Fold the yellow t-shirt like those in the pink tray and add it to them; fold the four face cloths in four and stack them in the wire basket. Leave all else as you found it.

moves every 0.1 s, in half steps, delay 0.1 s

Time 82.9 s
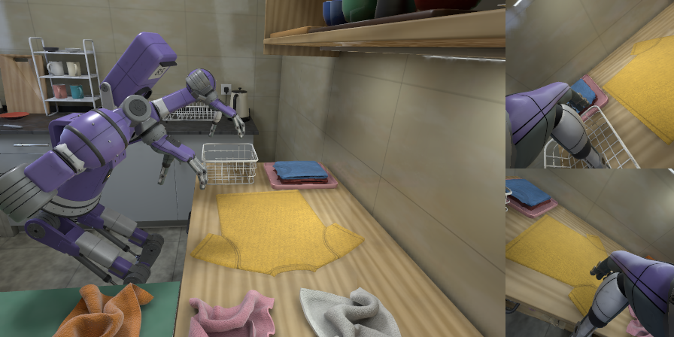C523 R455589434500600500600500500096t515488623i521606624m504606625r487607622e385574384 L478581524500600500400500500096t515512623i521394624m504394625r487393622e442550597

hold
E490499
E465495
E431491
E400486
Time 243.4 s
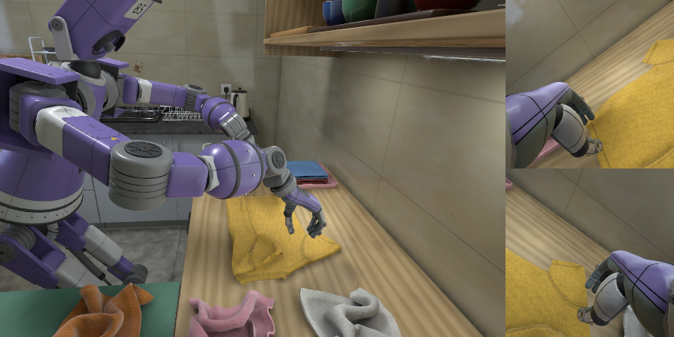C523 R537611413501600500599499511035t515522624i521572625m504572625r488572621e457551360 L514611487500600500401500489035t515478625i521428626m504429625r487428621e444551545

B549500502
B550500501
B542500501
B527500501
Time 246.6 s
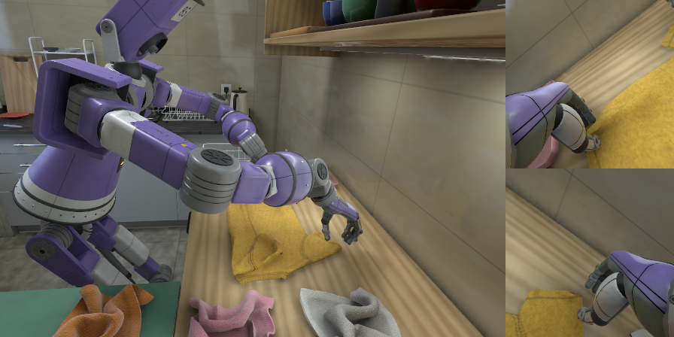C523 R563620420500600500599500511035t515522624i521572625m504572625r488572621e484556367 L529628492500600500401500489019t515470625i521437626m504435625r487434621e464559550

Lt500495500i500508500m500505500r500505500
Lt500494500i500508500m500505500r500505500
Lt500494500i500508499m500505500r500505500
Lt500494499i500509498m500505499r500505500
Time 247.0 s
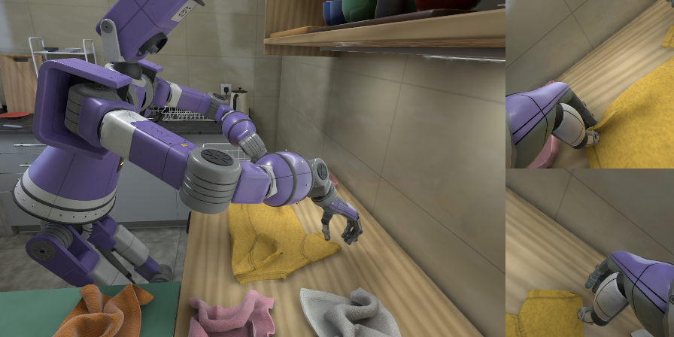C523 R563620420500600500599500511035t515522624i521572625m504572625r488572621e484556367 L529628492500600500401500489007t515465625i521445627m504441626r487440621e464559550

Lt500493499m500506500r500505500
Li500506498m500505500r500505500
Lt499498499i499503499m500505500r500505500
Lm500506499r500505500
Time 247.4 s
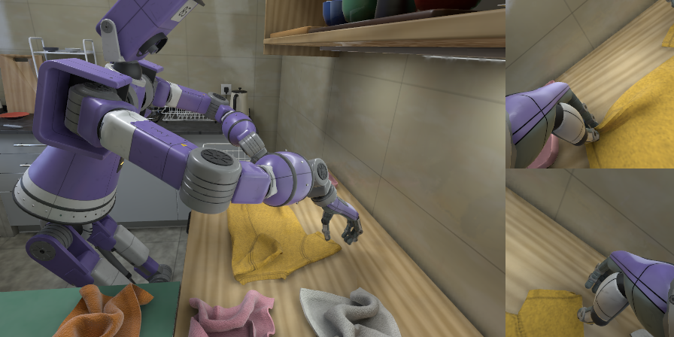C523 R563620420500600500599500511035t515522624i521572625m504572625r488572621e484556367 L529628492500600500401500489002t515463626i522448626m504446626r487446622e464559550

Lm500506499r500505500
Lt500494498i500503499m500501499r500505500
Lt501489497i500505498m500501498
Lt501485496i499508497m500502498
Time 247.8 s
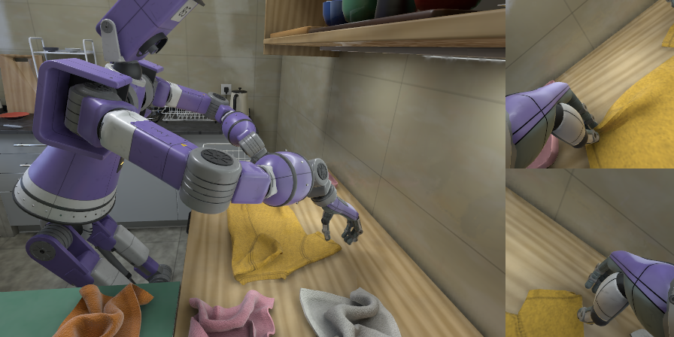C523 R563620420500600500599500511035t515522624i521572625m504572625r488572621e484556367 L529628492500600500401500489001t515464625i521449626m504448626r487453622e464559550

Lt501484495m500504498
hold
hold
Li500509497
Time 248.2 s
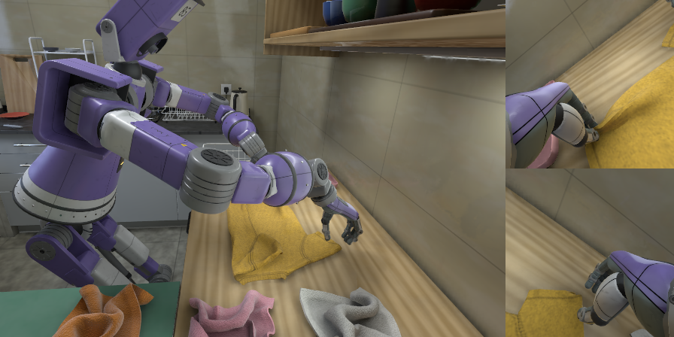C523 R563620420500600500599500511035t515522624i521572625m504572625r488572621e484556367 L529628492500600500401500489000t515463625i521448626m504448625r487453622e464559550

hold
hold
hold
hold
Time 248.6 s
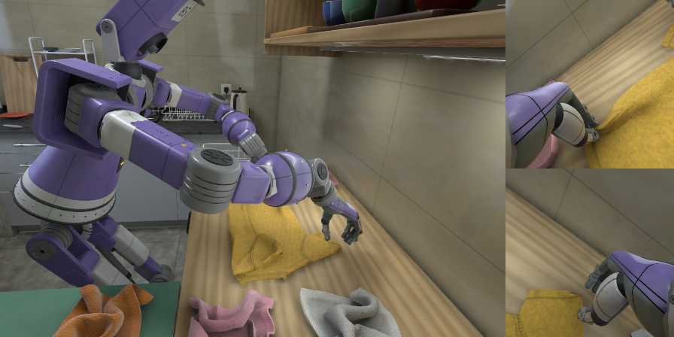C523 R563620420500600500599500511035t515522624i521572625m504572625r488572621e484556367 L529628492500600500401500489000t515463625i522449626m504448625r487453622e464559550

hold
hold
hold
hold
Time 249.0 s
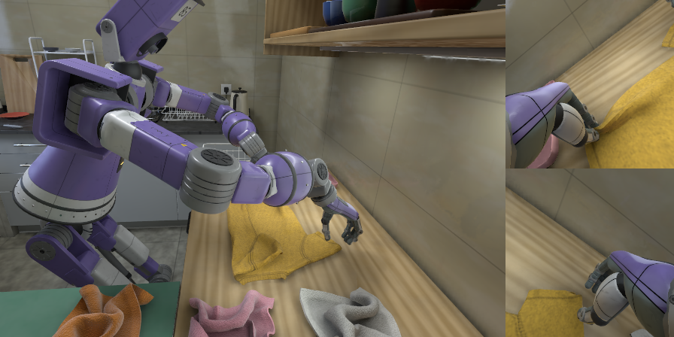C523 R563620420500600500599500511035t515522624i521572625m504572625r488572621e484556367 L529628492500600500401500489000t515463625i522449626m504448625r487453622e464559550

hold
hold
hold
hold
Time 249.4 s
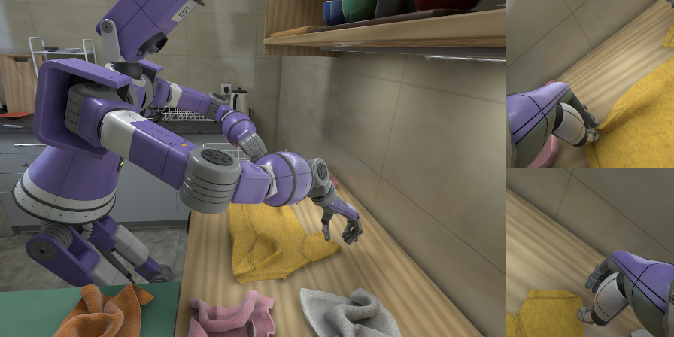C523 R563620420500600500599500511035t515522624i521572625m504572625r488572621e484556367 L529628492500600500401500489000t515463625i522449626m504448625r487453622e464559550

hold
L500492500500500496500
L500482500500500494500
L500476500500500492500
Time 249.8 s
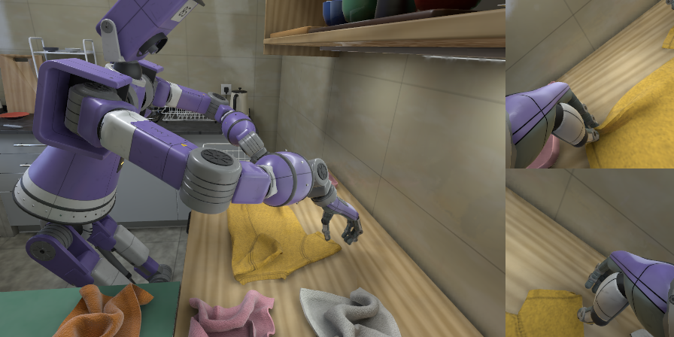C523 R563620420500600500599500511035t515522624i521572625m504572625r488572621e484556367 L529626492502600500401502489000t515463625i522449626m504448625r487453622e463558551

L500474500501500490500
L500476498501500490500
L500478498502500492500
L500488500
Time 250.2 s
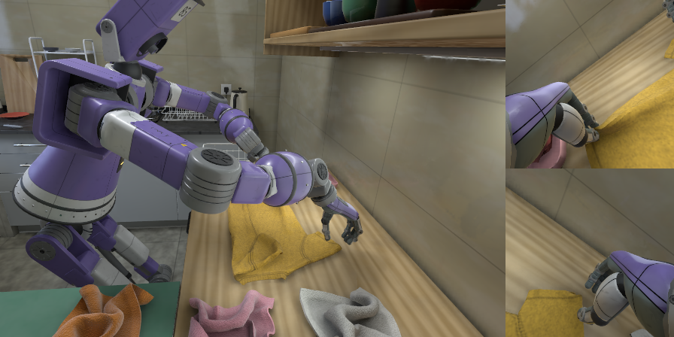C523 R563620420500600500599500511035t515522625i521572625m504572625r488572621e484556367 L529621491509600501401509489000t515463625i522449626m504448625r487453622e462558552

L500496502500500498500
hold
L500500500
hold
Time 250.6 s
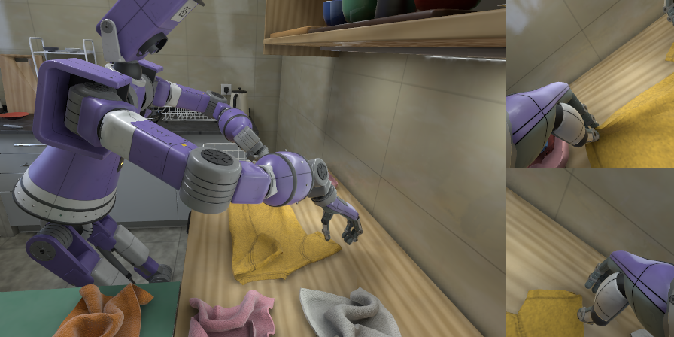C523 R563620420500600500599500511035t515522624i521572625m504572625r488572621e484556367 L529620492510599501401510489000t515463625i522449626m504448625r487453622e462558552

hold
hold
L500502498
hold
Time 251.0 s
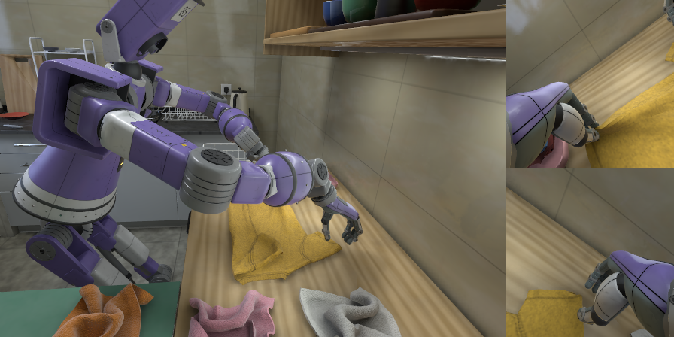C523 R563620420500600500599500511035t515522624i521572625m504572625r488572621e484556367 L529620492510599501401510489000t515463625i522449626m504448625r487453622e462558552

hold
hold
hold
hold
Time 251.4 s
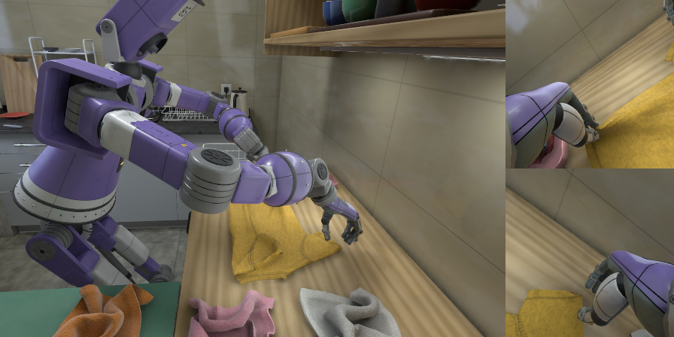C523 R563620420500600500599500511035t515522624i521572625m504572625r488572621e484556367 L529621491510599501401510489000t515463625i522449626m504448625r487453622e462558552

L504500500502500494500
L508500502501500486500
L508504502501500480500
L510506501503500474500e492516500
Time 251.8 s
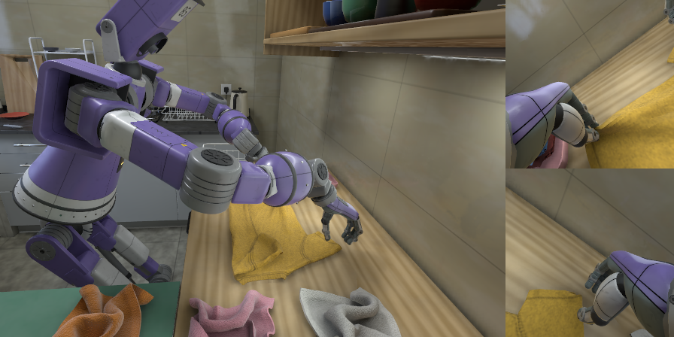C523 R563620420500600500599500511035t515522624i521572625m504572625r488572621e484556367 L531621492517599502402517489000t515463625i522449626m504448625r487453622e462559552

L508508500505500472500e492520498
L504512500502500470500e490526497
L502518500503500476500e488530497
L498522500503500482500e490528495
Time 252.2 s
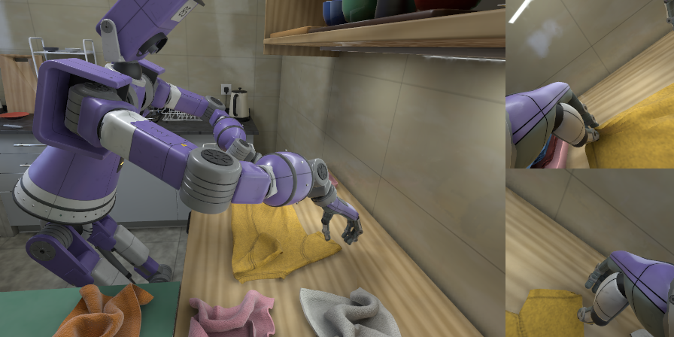C523 R563620420500600500599500511035t515522624i521572625m504572625r488572621e484556367 L533622492536593504407536490000t515463625i522449626m504448626r487453622e460563552

L498518500501500488500e494520494
L498514500500500492500
L500508500
hold
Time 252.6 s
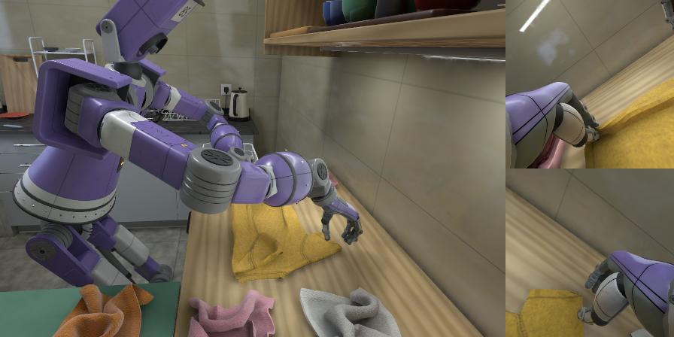C523 R563620420500600500599500511035t515522624i521572625m504572625r488572621e484556367 L533626492544590505411544490000t515463625i522449626m503448626r487453622e458568551

hold
L500500500500500502500r500499500
L502498500500500506500t500492497i499502499m501498499r500494501
L504496500498500508500t500505499i499487501m500488500r499487501
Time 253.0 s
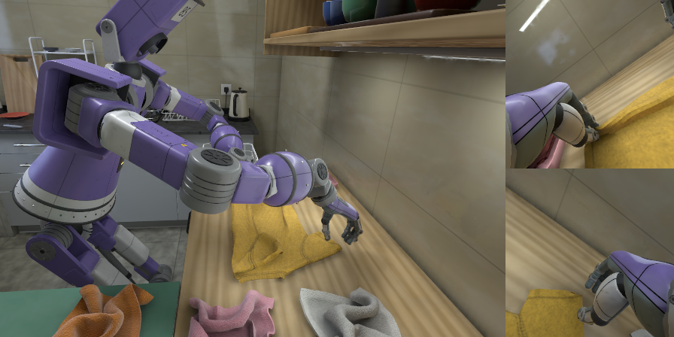C523 R563620420500600500599500511035t515522624i521572625m504572625r488572621e484556367 L533626492543590505410543490000t515463625i522449626m504448626r487453622e458568551

L504496500499500510500t500513499i499481500m500487499r500478500
L504494500499500510500t500516500i500481499m500485500r500484500
L506494500499500510500t500511500i500489498r501491499
L506496502499500512500i500496499r501495499
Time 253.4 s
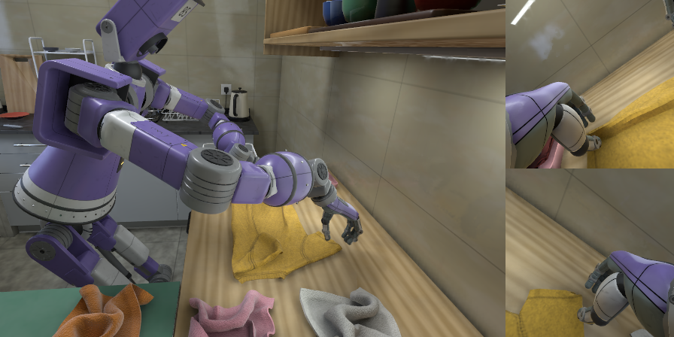C523 R563620420500600500599500511035t515522624i521572625m504572625r488572621e484556367 L533625492536593504407536490030t515476624i521430626m504432625r487432622e459566551

L504496502501500512500t500501500
L504494500499500510500
L504494500499500510500
L504494502498500508500
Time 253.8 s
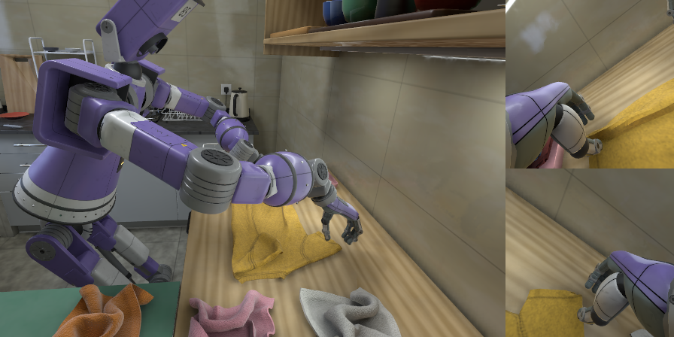C523 R563620420500600500599500511035t515522624i521572625m504572625r488572621e484556367 L534624492528596503405529489035t515478624i521428625m504429625r488428621e461563551

L504496500500500508500
L506492502499500512500
L508482502499500516500
L512474501499500522500e520464495
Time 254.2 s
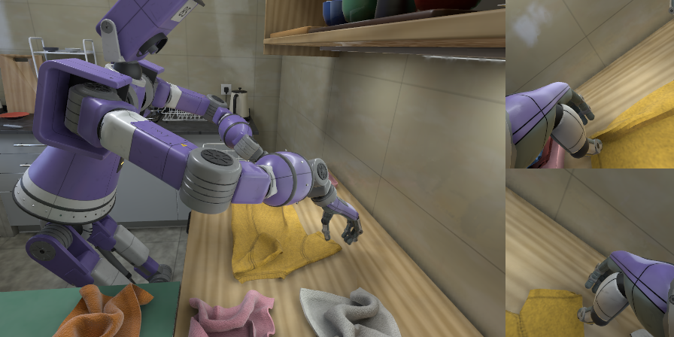C523 R563620420500600500599500511035t515522624i521572625m504572625r488572621e484556367 L535623492521598502403521489035t515478624i521428625m504429625r488428621e462561551

L512472499497500526500e524460491
L512474499497500524500
L510478499497500520500
L506488500499500512500
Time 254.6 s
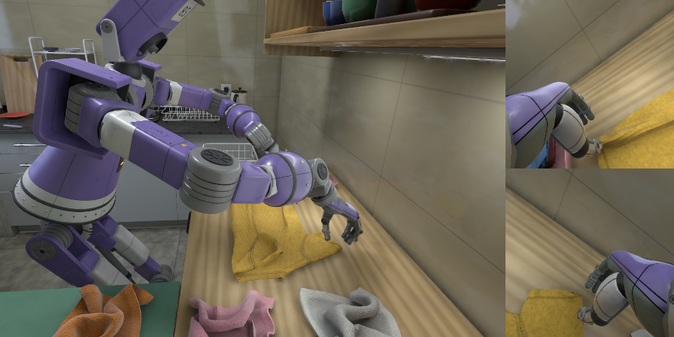C523 R563620420500600500599500511035t515522624i521572625m504572625r488572621e484556367 L537617492503600501401504489035t515478624i521428625m504429625r488428621e466554549

hold
hold
R498502500 L502500496t500497500i500502500m500503500r500502500
R498504502500498500500 L503500490t500495500i500504500m500504500r500504500
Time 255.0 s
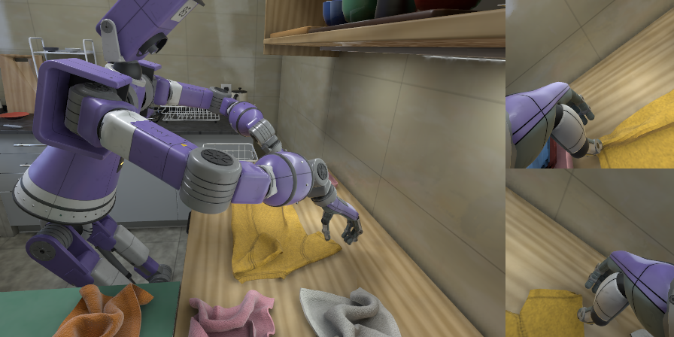C523 R563620420500600500599500511035t515522624i521572625m504572625r488572621e484556367 L537616492500600500401500489034t515478624i521429625m504429625r488429621e467553548

R496508502500496500500 L507502484500498500500
R496510504500494500500 L509504480t500496499i500501500m500501500
R496512504500492500500 L509506476500498500500t500499500i500501500
R496512504500490500500 L509508474t500498500m500501500
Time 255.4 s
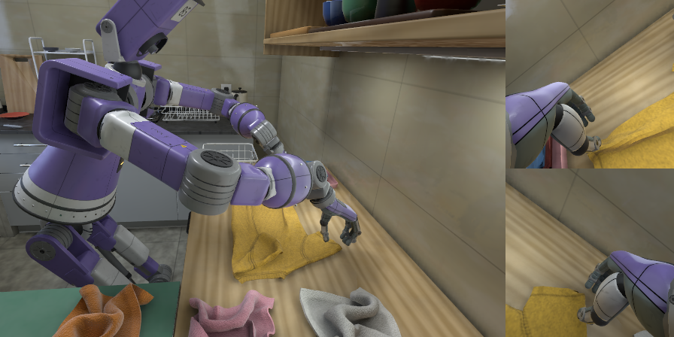C523 R562621420500600500599500515035t515522624i521572625m504572625r488572621e484556367 L539617488500600500401500488026t515473624i521432625m504433625r488432621e469553546

R496514504500492500500 L509512474500498500500t500495499i500503499m500502499
R498514502 L511516475500496500500t500501500i500500501m500500501
R500514502500498500500 L509520482i500500501m500499501
R500514500 L505524490500498498500
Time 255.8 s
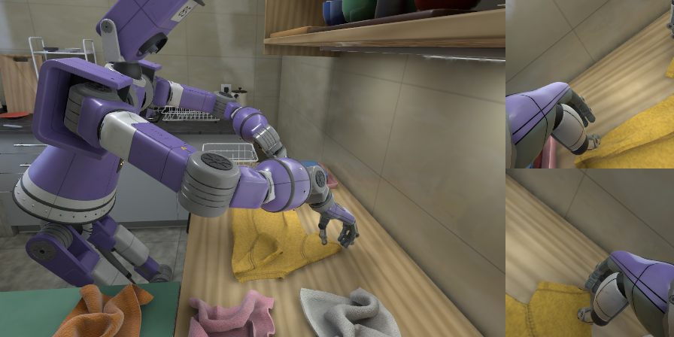C523 R562625421500600500598500520035t515522624i521572625m504572625r488572621e483558367 L541620482500600500401500486025t515472624i521433626m504433626r488432621e473556539

R500514500 L502530494e503510490
R500514500 L500530498500498500500
R500514500 L500526500m500500499
R500512500 L498526500
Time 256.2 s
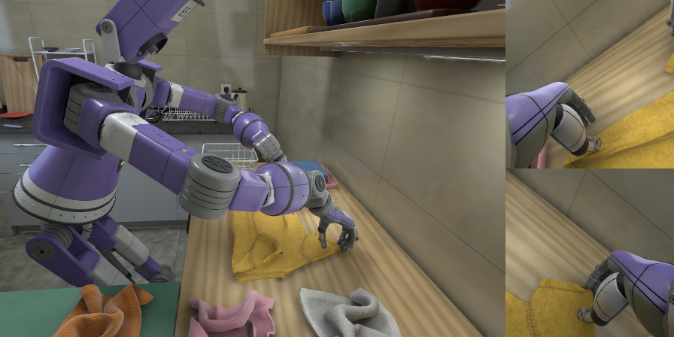C523 R562627421500600500598500520035t515522624i521572625m504572625r488572621e483559368 L541626482500600500401500485026t515473624i521433626m504433626r488432621e473558538

R500508500 L500520500
R500506500 L500514500
R500504500
hold
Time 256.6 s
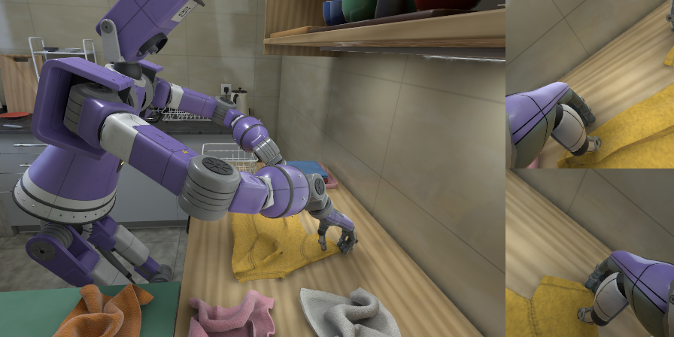C523 R562629421500600500598500520035t515522624i521572625m504571625r488572621e483560368 L541629482500600500401500485026t515473624i521433626m504433625r488432621e473560537

hold
R498502500t500506500i500495500m500495500r500496500 L498502500t500496501i500506500m500504501r500504500
R496502498 L496502500m500504500
R494502498t500506500i500495500m500495500r500496500 L496502500t500496500i500507499m500505500r500504500
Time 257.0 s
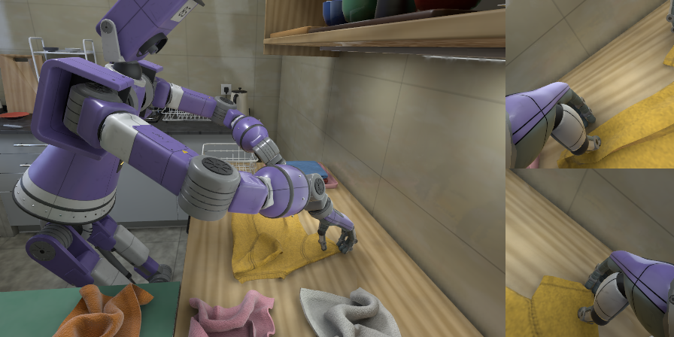C523 R562629421500600500598500520030t515525625i521569625m504569625r488570621e483560368 L541629482500600500401500485022t515472625i521436626m504435626r488434621e473560537

R494502498t500505500i500495500m500495500r500496500 L496504500t500494500i500507500m500505500r500504500
R496502498t500505500i500495500m500495500r500496500 L494504498t500494500i500506500m500505500r500504500
R496502498t500504500i500495500m500495500r500496500 Li500506500m500505500r500504500
R494502498t500505500i500495500m500495500r500496500 L496504500t500494500i500507500m500505500r500504500
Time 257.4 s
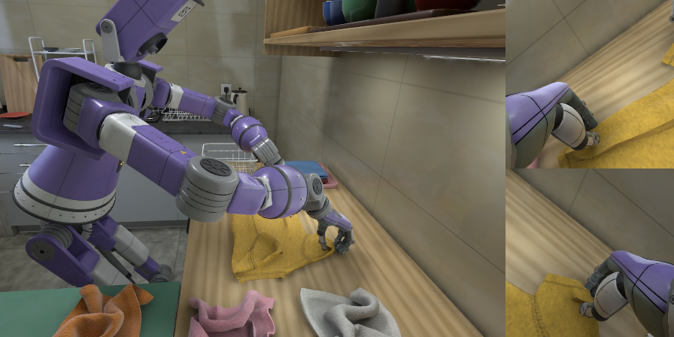C523 R560629421500600500598500520017t515531625i521563625m504563625r488565621e482560367 L539629481500600500401500485009t515466625i521444626m504441625r488439621e472560537

R494504498t500505500i500495500m500495500r500496500 L496504500t500494499i500506499m500505500r500504500
R494504498t500505500i500495500m500495500r500496500 L494504500t500493500i500506499m500505500r500504500
Rt500505500i500495500m500495500r500496500 L494504500t500493500i500505499m500505500r500504500
R496502498t500505500i500494500m500495500r500495500 Lt500492499m500505499r500504500
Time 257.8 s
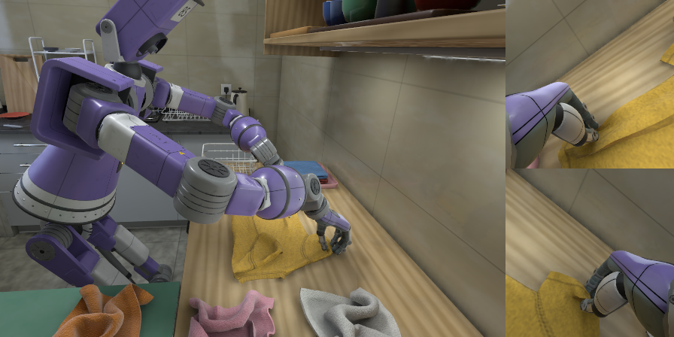C523 R559629420500600500598500520005t515536625i521557626m504556625r488559621e482560366 L538629481500600500401500485000t515461626i522447626m504448626r488445621e472561538

R494504498t500506500i500494500m500495500r500495500e500494496 Li499503499m500506500r500504500
R496504500t500507500i500493499m500494500r500495500 Lt500492497i499507498m500501499r500507500
Rt500508499i500492498m500494499r500495500 Lt501488496i499509497m500501499
Rt500505498i499495498m500497498r500494500 Lt502483494i499512495m500502498
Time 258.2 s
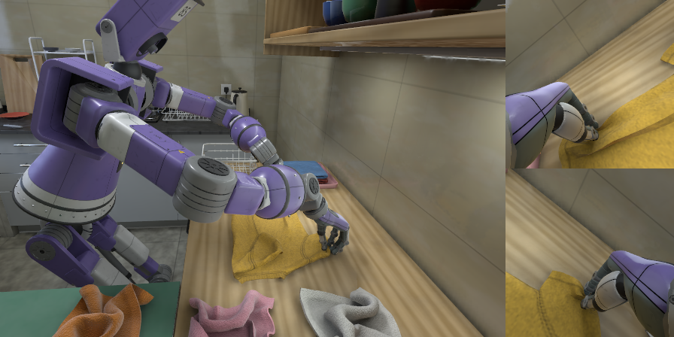C523 R558629420500600500598500520000t515538626i522554627m504553627r488554622e482559365 L538629481500600500401500485000t515461626i522447626m504451625r488451622e472561538

Rt501510497i499492498m500496498r500494500
Rt501515495i499490497m500495498
Rt502517494i499489496m500494497 Li498512496
Ri498489496
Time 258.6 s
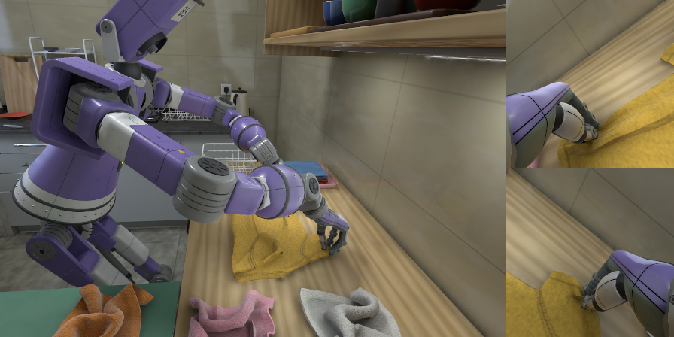C523 R558629420500600500598500520000t515538626i522552626m503552626r488547622e482559365 L538629481500600500401500485000t515460625i523447626m504452624r488453621e472561538

hold
Rt502518494m501495498 Lt502485495
hold
R500500498 L502502500
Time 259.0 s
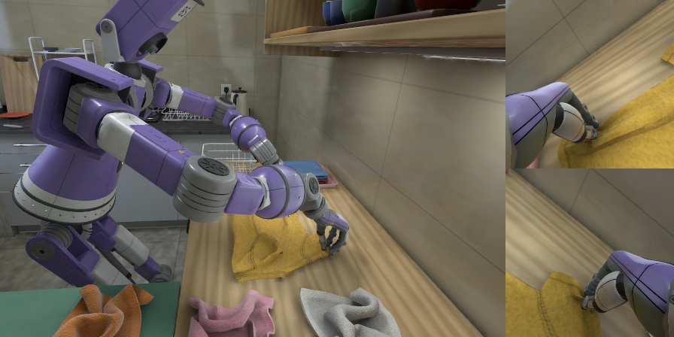C523 R558629420500600500598500520000t514538626i521551626m504551626r488547622e482559365 L538629481500600500401500485000t514459625i523447626m504452624r488453621e472561538

R500494498500500498500 L504498502500502502500
R498484498 L504494502
R496474500500502496500 L504490502500502504500
R494468500502504494500 L504486500498502504500
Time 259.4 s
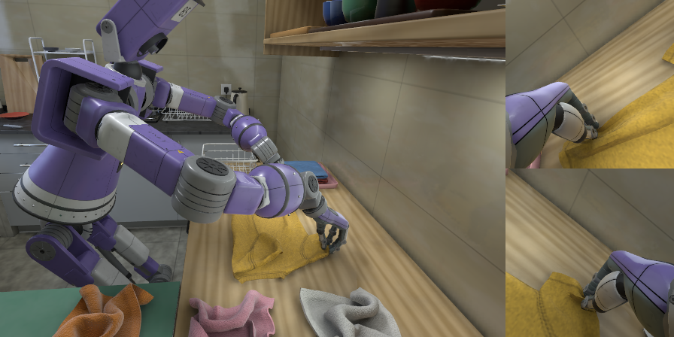C523 R558627420501600500598499520000t514538626i521551626m504551626r488547622e481559364 L539628481499600500401499486000t514459625i523447626m504452624r488453621e472560538

R492462498502504494500 L506482500498502506500
R488462497502504494500 L502482502500502502500
R482462499502506492500 L498482502502502496500
R476466497502506492500 L492484502502502492500
